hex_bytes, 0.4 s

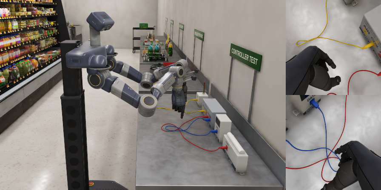R 227 579 1563, 1 85 53, 15 52 -84, 69, tips 15 -12 123, 15 102 125, 6 43 74, -10 41 66, -21 39 60. L 282 579 1733, 13 83 -53, 8 -55 -83, 11, tips 15 -28 125, 15 -65 126, 7 -44 74, -10 -41 66, -21 -39 60. Base. Camera 706, 0 30 95, 100 -1 0

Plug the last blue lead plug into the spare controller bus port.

done
